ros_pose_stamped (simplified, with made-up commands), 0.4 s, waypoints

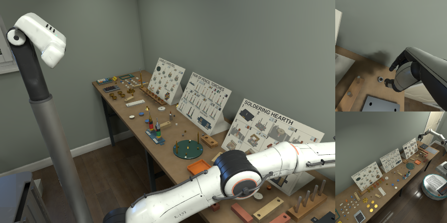R 908 -64 139, -1 12 -99, 100 8 0, 18, tips 21 39 176, 21 95 178, 9 61 105, -14 57 94, -31 55 85. Base. Camera 91 -438 827, 24 85 -48, 95 -31 -7
pose: {position: {x: 0.9078, y: -0.0638, z: 0.1389}, orientation: {x: -0.678, y: -0.732, z: -0.041, w: 0.045}}
gripper: {position: 0.0183}
thumb: {thumb_x: 0.0208, thumb_y: 0.0386, thumb_z: 0.1764}
index: {index_x: 0.0213, index_y: 0.0949, index_z: 0.1784}
middle: {middle_x: 0.0093, middle_y: 0.0614, middle_z: 0.1049}
ring: {ring_x: -0.0141, ring_y: 0.0567, ring_z: 0.0936}
little: {little_x: -0.0306, little_y: 0.0552, little_z: 0.0847}
base: {forward: 0.0000, left: 0.0000, turn_left: 0.000}

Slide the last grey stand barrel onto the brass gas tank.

pose: {position: {x: 0.9098, y: -0.0633, z: 0.0643}, orientation: {x: -0.679, y: -0.732, z: -0.043, w: 0.041}}
gripper: {position: 0.0175}
thumb: {thumb_x: 0.0209, thumb_y: 0.0382, thumb_z: 0.1764}
index: {index_x: 0.0211, index_y: 0.0942, index_z: 0.1783}
middle: {middle_x: 0.0089, middle_y: 0.0614, middle_z: 0.1047}
ring: {ring_x: -0.0142, ring_y: 0.0563, ring_z: 0.0928}
little: {little_x: -0.0302, little_y: 0.0552, little_z: 0.0848}
base: {forward: 0.0000, left: 0.0003, turn_left: 0.000}
